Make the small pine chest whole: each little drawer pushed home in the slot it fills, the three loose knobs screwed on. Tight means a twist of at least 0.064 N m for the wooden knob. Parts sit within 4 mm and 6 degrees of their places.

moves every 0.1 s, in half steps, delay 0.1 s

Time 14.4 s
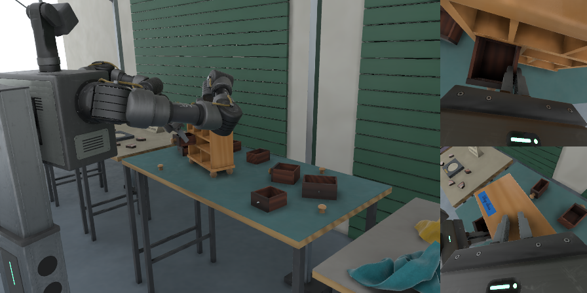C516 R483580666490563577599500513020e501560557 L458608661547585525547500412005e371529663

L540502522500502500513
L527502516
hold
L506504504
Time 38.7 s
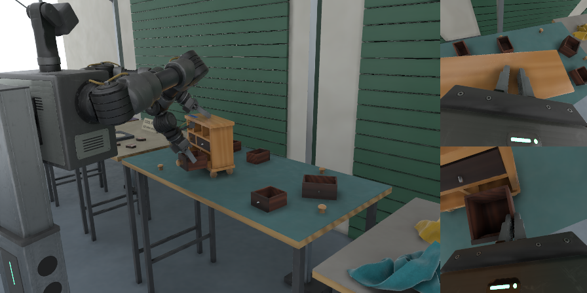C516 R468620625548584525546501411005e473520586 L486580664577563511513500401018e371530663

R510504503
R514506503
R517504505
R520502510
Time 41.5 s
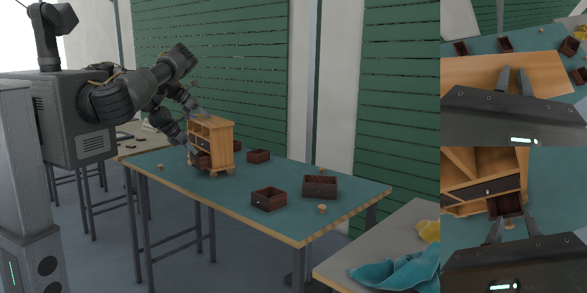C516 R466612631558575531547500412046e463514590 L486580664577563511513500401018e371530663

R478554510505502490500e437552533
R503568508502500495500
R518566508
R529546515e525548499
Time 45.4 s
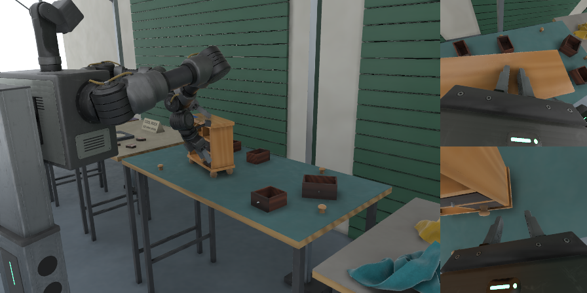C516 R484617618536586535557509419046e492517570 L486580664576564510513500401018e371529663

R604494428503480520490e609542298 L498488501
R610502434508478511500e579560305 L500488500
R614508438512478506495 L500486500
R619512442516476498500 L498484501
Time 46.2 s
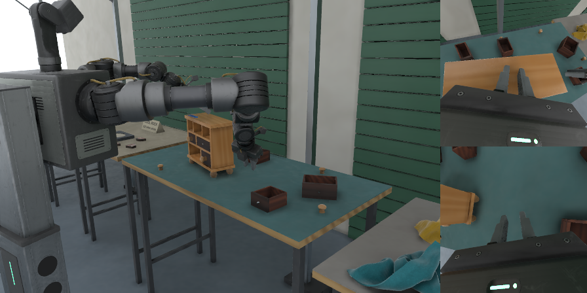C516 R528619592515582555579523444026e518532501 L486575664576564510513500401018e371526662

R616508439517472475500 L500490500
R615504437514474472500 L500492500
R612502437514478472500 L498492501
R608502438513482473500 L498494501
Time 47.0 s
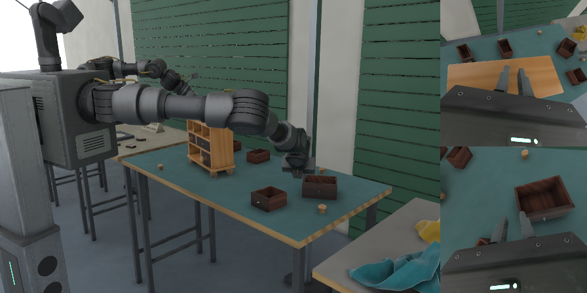C516 R570621570521565573596502471026e514542481 L486572664576564510513500401018e371524662

R513518518
R505514516 L498498501
hold
R500500500
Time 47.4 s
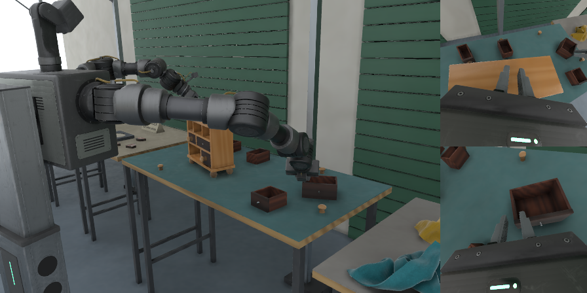C516 R573624572522565573596500471026e515545486 L486572664576564510513500401018e371523662

hold
hold
hold
hold
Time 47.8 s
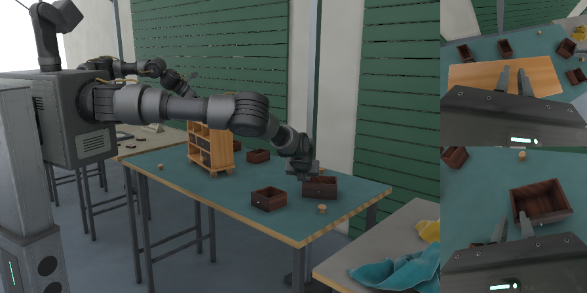C516 R573624572522565573596500471026e515545486 L486572664576564510513500401018e371523662

R497498500 L497498500
hold
hold
R500498500
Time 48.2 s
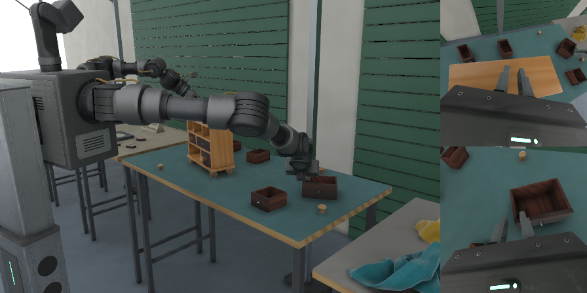C516 R573623572522565573596500471026e515544486 L486572664576564510513500401018e371523662

hold
hold
R502508509502500499500 L499500498
R507518520
R510528530
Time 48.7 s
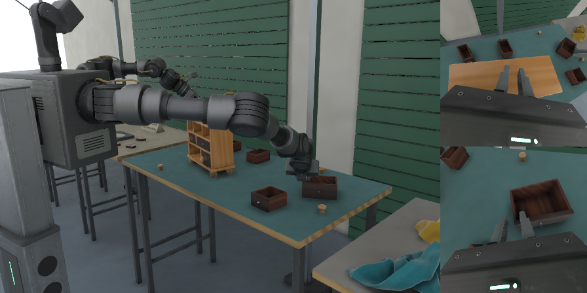C516 R573624573522564574596500471026e515545486 L485572664576564510513500401018e371523662

R512532536
R509530533
R507522527
R503512515
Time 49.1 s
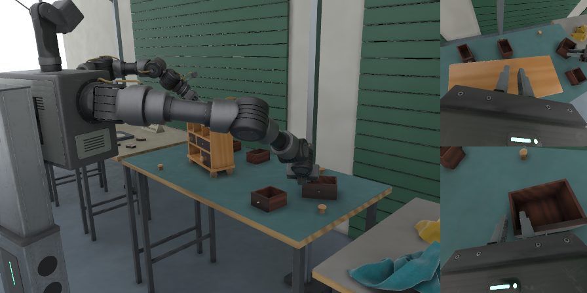C516 R575630580522564574596500471026e516550495 L485572664576564510513500401018e371523662

hold
hold
R500498500499500498474
hold
hold
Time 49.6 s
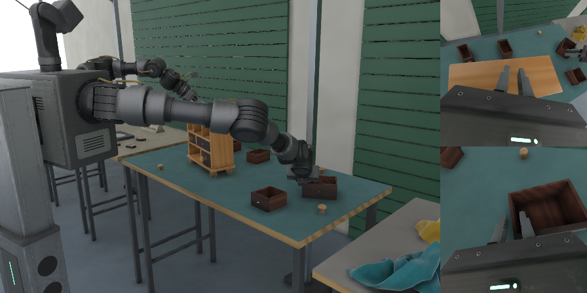C516 R576631581522564573596500471026e516551498 L485572664576564510513500401018e371523662

hold
hold
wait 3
R500484500
R496466501
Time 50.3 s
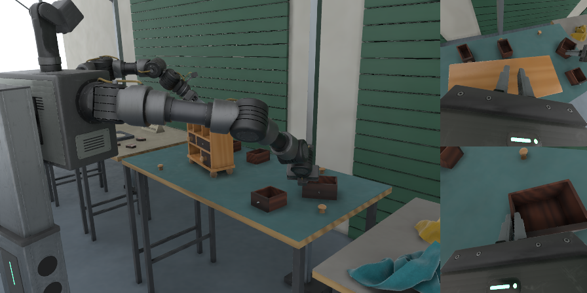C516 R576631581522564573596500471005e516550497 L485572664576564510513500401018e371523662

R484450505
R464440509
R439426518
R419416525e493448450
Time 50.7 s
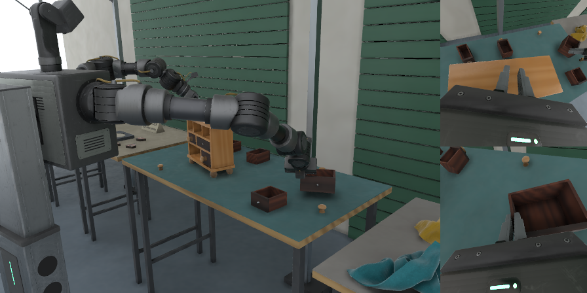C516 R573623582523564573596499471005e516545493 L486572664576564510513500401018e371523662

R405410530
R403408530501498502500
R401408531
R404408531
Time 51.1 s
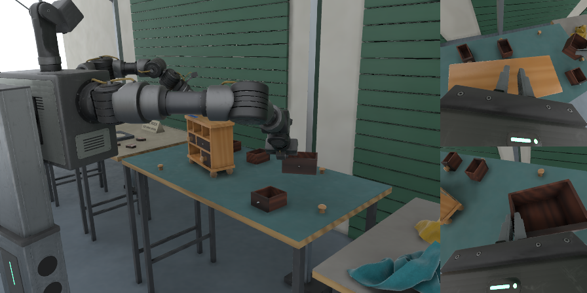C516 R555606587523564573596499471005e515536483 L485572664576564510513500401018e371523662

R402410533500498500500
R402408533500496500500e498460504
R401408534
R399406532
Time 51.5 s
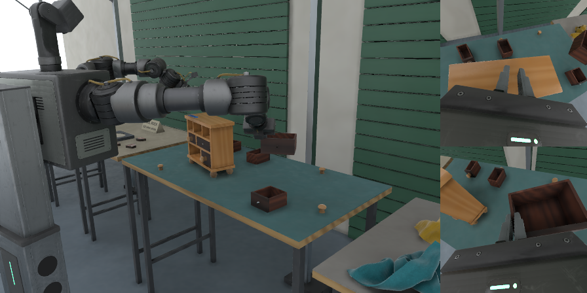C516 R533585594522564574596500472005e514528482 L486572664576564510513500401018e371523662

R399408532
R402408533500498500500
R407412532
R416420527
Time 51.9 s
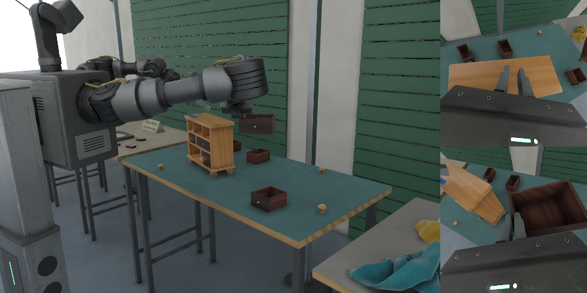C516 R516569599521564574596500473005e514520487 L485572664576564510513500401018e371523662

R434440522e489436543
R456462515e491454529
R480482507
R494492502
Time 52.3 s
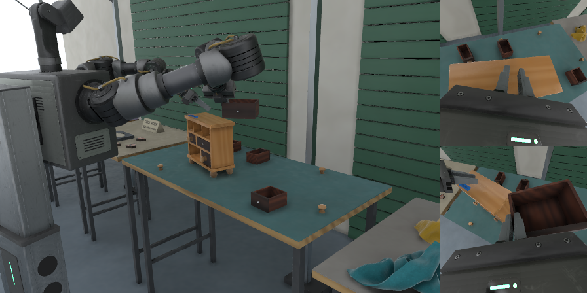C516 R502556603521564574596500473005e512508496 L485572664576564510513500401018e371523662

hold
hold
hold
B500500502
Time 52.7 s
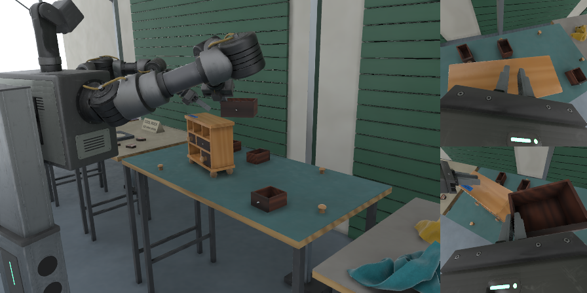C516 R502556604521564574596500473005e512507496 L486572664576564510513500401018e371523662

B500500510
B500500521
B500500532
R496500505 L496500505 B500500542
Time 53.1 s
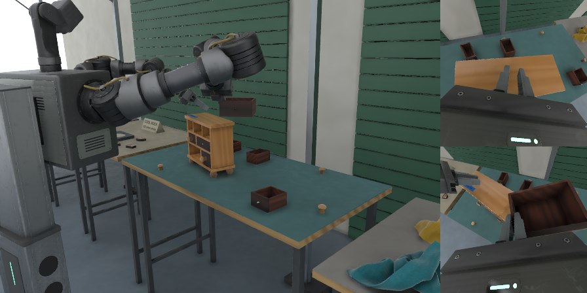C516 R500556607518564575597500476005e513507501 L482572667575564513516500401018e367523662

L493498504 B500500552
R495498503 L495498503 B501500559
B501500565
R498498501 L498500501 B501500571
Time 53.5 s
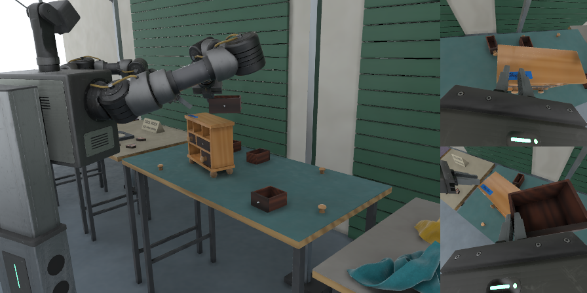C516 R486556628507564576600500491005e516507524 L459572685573564524531500405018e347523662

R498498501499498498500 B501500576
B501500577
B501500580
B501500579
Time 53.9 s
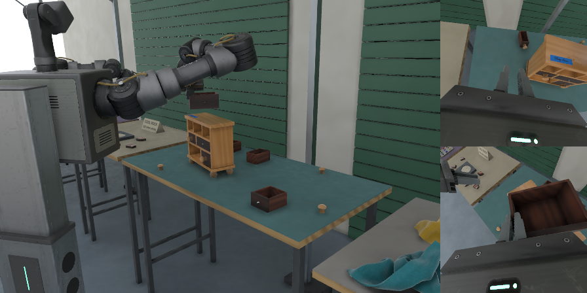C516 R461556654489564576599499514005e514507560 L423572703566564539551500414018e318523656

B501500576
B501500572
B501500567
B501500560
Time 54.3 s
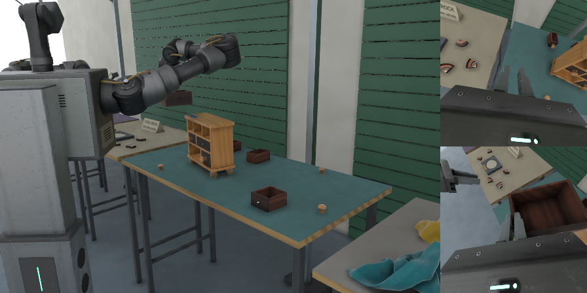C516 R430556674472564571593499537005e503507595 L381572713555564554570500429018e290523642

R502500498 B501500553
L502498498 B501499545
B501499535
R504498499 L504498499 B501499525
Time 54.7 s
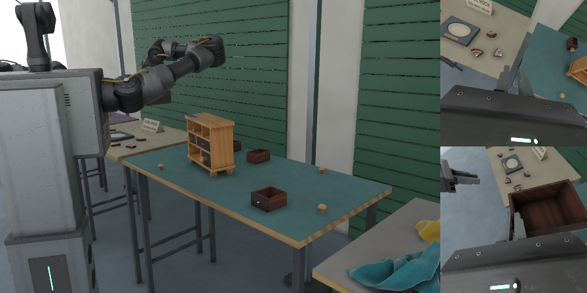C516 R405556684461564566586499552005e491507617 L351572714545564562581500441018e273523629

L504500499 B501499513
R507498497502502500500 L506500499 B502499504
B508499500
B517499500
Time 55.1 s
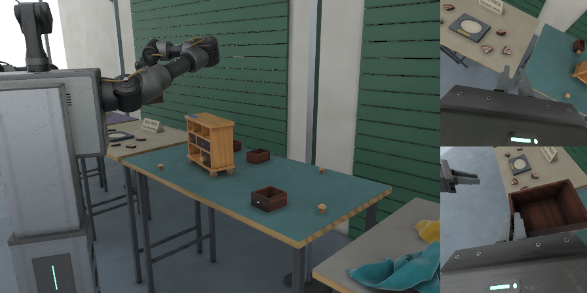C516 R398556686458564564583499555005e487507623 L342572713542564564583500445018e269523626

B527500504
B536500509
B544501510
B550501510
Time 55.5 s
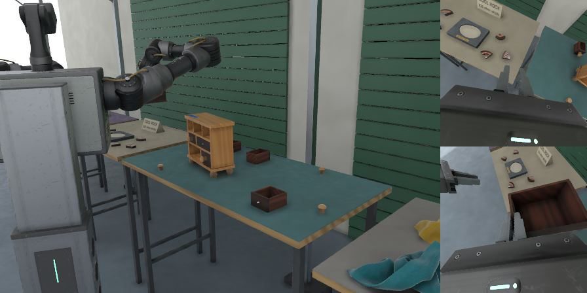C516 R400555695459564565584499554005e486507631 L344571723543564563583500443018e268523638

B556501509
B561501507
B565502507
B565502506
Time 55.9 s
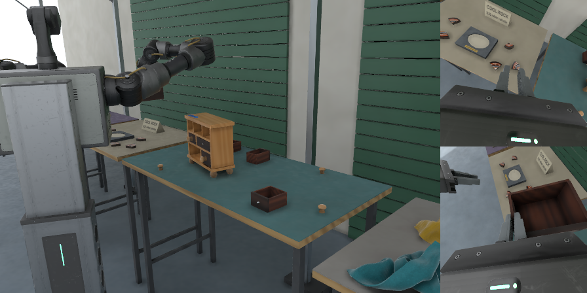C516 R394555719459564565584499554005e481507656 L338571747543564564583500444018e263523661

B566502503
B566502501
B564502501
B560502499
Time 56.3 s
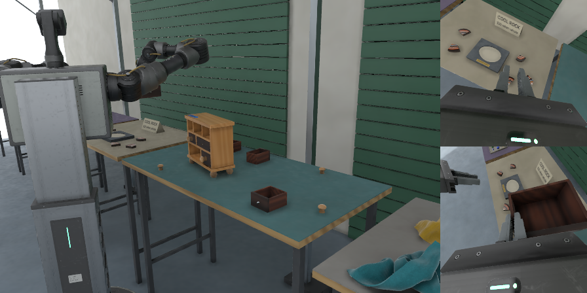C516 R385556751458564564584499555005e472507692 L329572779542564564583500445018e254523695

B556502498
B549501497
B541501496
B533501497
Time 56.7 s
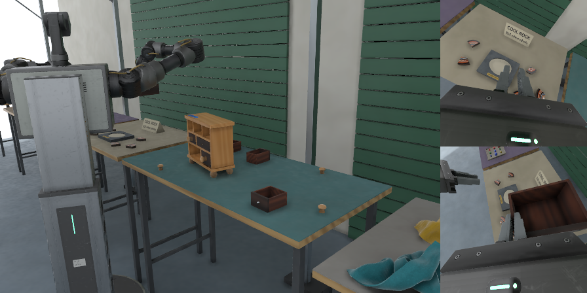C516 R380556773458564564583499555005e468507710 L324572800542564564584500445018e250523712

B525501498
B515501498
hold
B501501496
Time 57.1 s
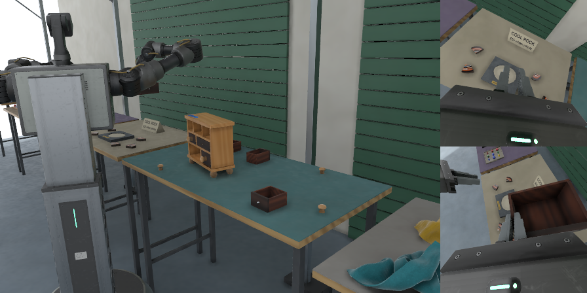C516 R378556784458564564584499555005e466507720 L322572811542564564583500445018e248523723

B500501492
B500501486
B499501479
B500501473
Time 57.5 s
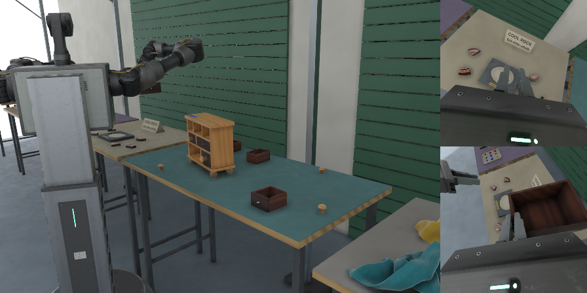C516 R384555781461564566586499552005e470507714 L329571811545564562581500442018e252523727

B500501467
R503498496 L502498498 B500501461
L502498498 B500501455
B500501450
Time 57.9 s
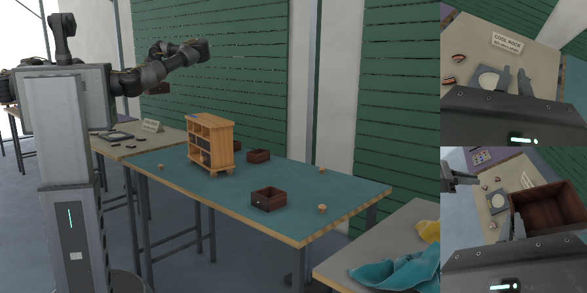C516 R397556777467564569590499544005e477507704 L345572812550564558576500435018e261523734

L502500498 B500501445
L502500498 B500501440
R502498498500500500500 B501501435
L502498498 B501501433
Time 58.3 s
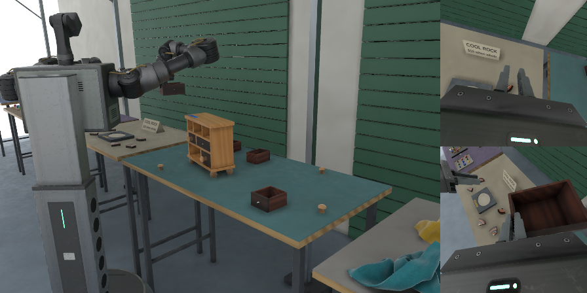C516 R421556765479564574596499528005e487507679 L376572808559564549564500423018e280523746

B500501429
B500501424
B500501423
B501501420
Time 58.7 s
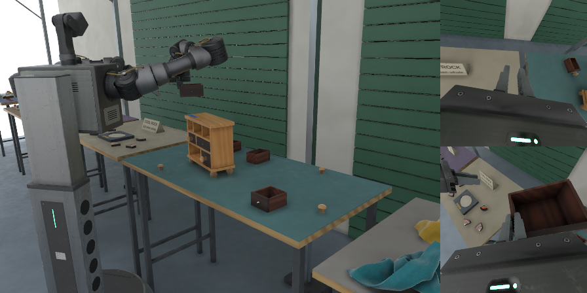C516 R449556744495564577600499507005e494507646 L414572796568564535546500411018e306523755

B501501418
B501502417
B501502415
R500498496 L501498497500502500500 B501502416
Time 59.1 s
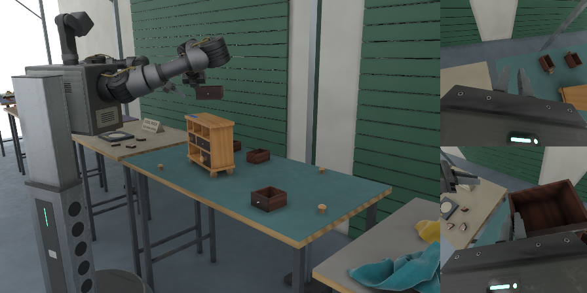C516 R474556713514564575598499482005e494507607 L453572772575564517522500403018e338523760

B501502416
B501502415
B501502417
B501502420
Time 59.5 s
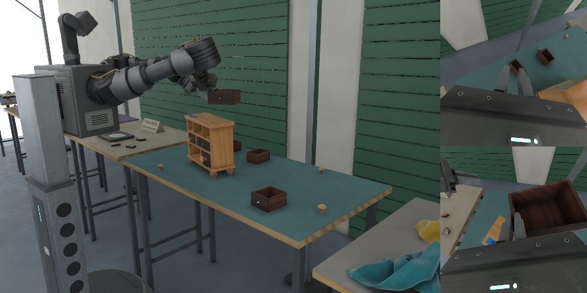C516 R491556675533564569591499457005e483508568 L486572738576564497496500400018e372523755

B501502421
B501502422
L497498501 B501502426
B502502430
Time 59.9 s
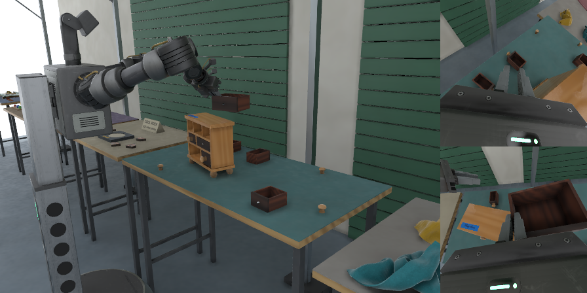C516 R497556637549564559577499437005e463508534 L507572699573564478472500404018e401523743

R499498502 B502502434
L498500504 B502502437
R499500504 B502502441
B502503446
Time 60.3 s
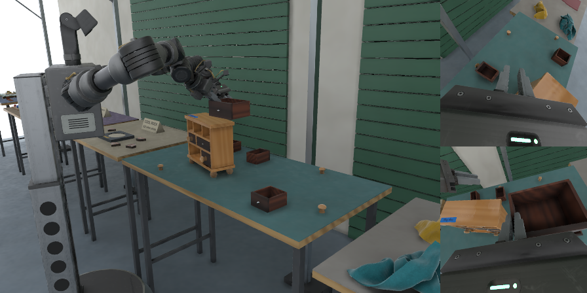C516 R495556604560564548563499422005e441508511 L518572663567564464453500412018e423523728

B502503450
L498498501 B502503457
R499498504 B502503461
L499500504 B502503468
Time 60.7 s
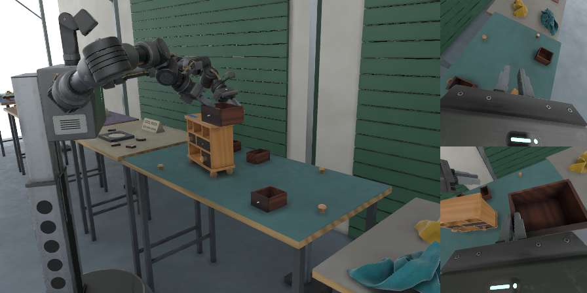C516 R490556581567564538550500414005e422508497 L521572635561564454440500420018e437523714

L499500504 B501503473
B501503479
R500498500 L500498502500498500500 B501503486
R500498502 L500498504 B501503493
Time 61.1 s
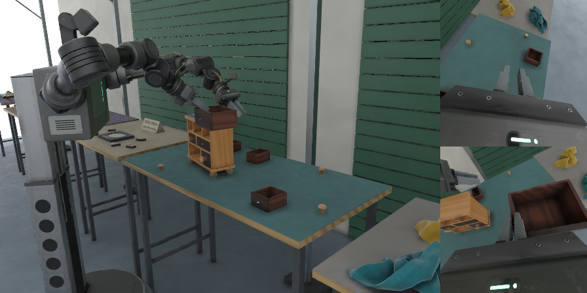C516 R485556568570564533543499410005e411507490 L521572620557564449433500426018e444523706

R502498504 L500500504
hold
hold
hold
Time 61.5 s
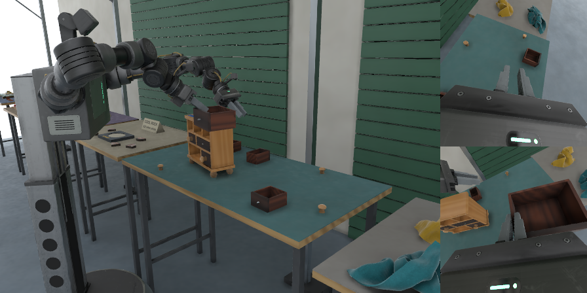C516 R485556567570564532542499409005e410507490 L521572618557564449433500426018e445523705

hold
R493510510 L496500504 B500500500
R488524525 L491500511500502500500
R477548549 L485500521500506500500
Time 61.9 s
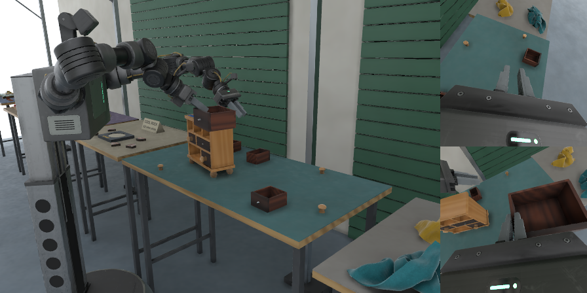C516 R484557568570564532542499409005e411507491 L520572618557564449433500426018e445523706

R470570568 L476500531500510500500
R463586582 L467502542500512500500
R460594586e591510582 L461502550500514500500
R459600584500496500500e592520592 L454502557500516500500
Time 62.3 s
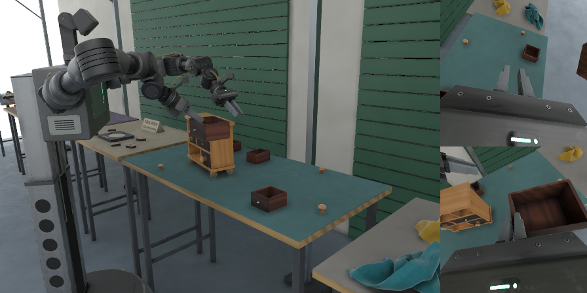C516 R479569579570564531542499409005e421508498 L516572624554565446429500430018e444523713

R459602580500494500500 L452500559500518500500
R457604575500492500500 L450500559500518500500
R456608569500490500500 L450502559500518500500
R454610559500484500500 L450504561500518502500
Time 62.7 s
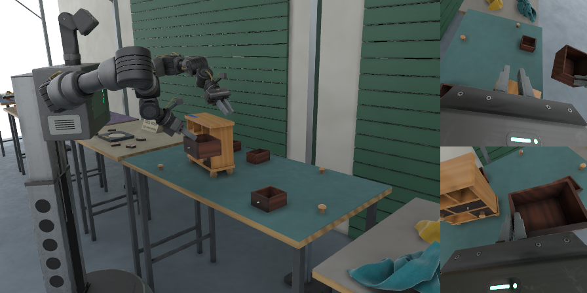C516 R471590596569564534545499411005e440516517 L507572636547564440421501439018e440524729

R449614551500480502500e500676476 L448502561500518502500
R442596532500480500500e460686439 L450502557500518500500
R433578520502480498500e427678425 L450502555500518500500
R426546521502488498500e450628467 L453502553500518500500
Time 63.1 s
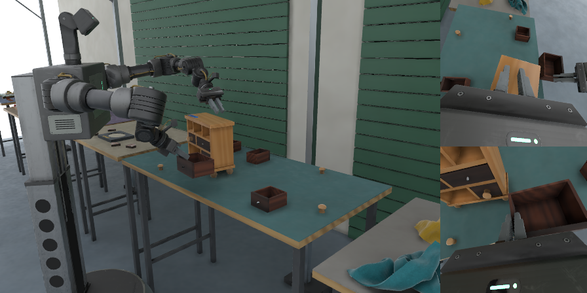C516 R461612607564565542555499417005e442547518 L497573648540564434414500449018e432525744

R423520537e506560534 L457500551500516500500
R437504552500500500500e568468603 L469500540500512502500
R459502551500504500500e591410646 L482504529500506502500
R477500543498506500500e582396658 L491504515500504500500
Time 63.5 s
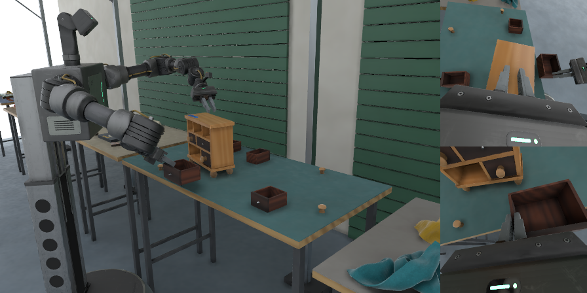C516 R446619614562564546559500420005e442561522 L488573658533564431409500458018e425526754

R480500537498506500500e549436635 L491504509500504500500
R478498535498506498500e522494598 L490500507
R472496564500508498500e501572576 L490504507500502500500
R470496600502512500500e479636577 L490512507500502500500
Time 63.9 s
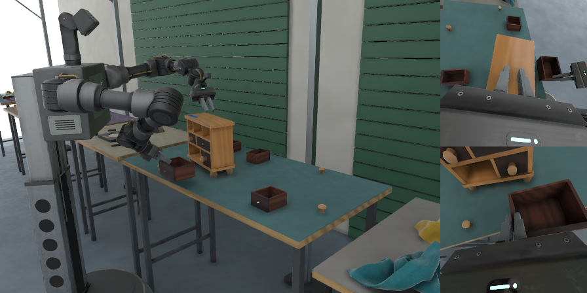C516 R441619622564564543556499417005e454548549 L486574661531564430408500460018e423527757

R478498625502514500500e465654586 L496520508
R489498636502512500500e459622604 L498524506500502500500
R503498636502508500500e457588609 L498524504
R511500635502506498500 L498520500
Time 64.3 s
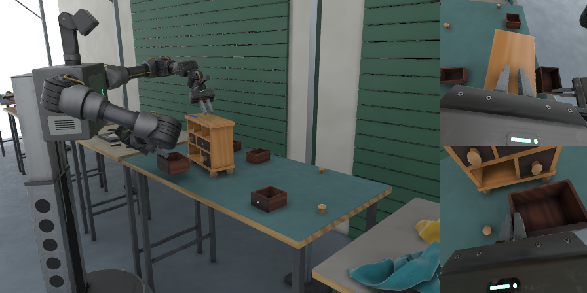C516 R436619645567565537549500413005e448575566 L485577662530564429408500461018e422529758

R520500620502504498500 L500516498
R528500598 L500514498
R534500568 L500512500
R536500540 L500514500
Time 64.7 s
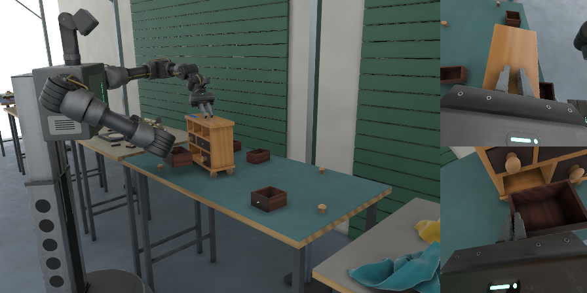C516 R440620669568565535546500411005e438589583 L485580662530564429408500462018e423531758

R529498518 L500516500
hold
R508500501
hold
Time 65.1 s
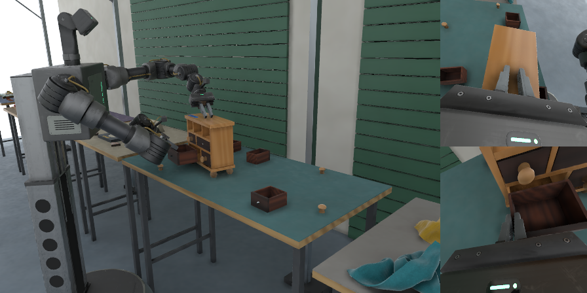C516 R444619674568564536547500411005e434594585 L485580662530563428408501462018e422531758

hold
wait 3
R504500500
hold
hold
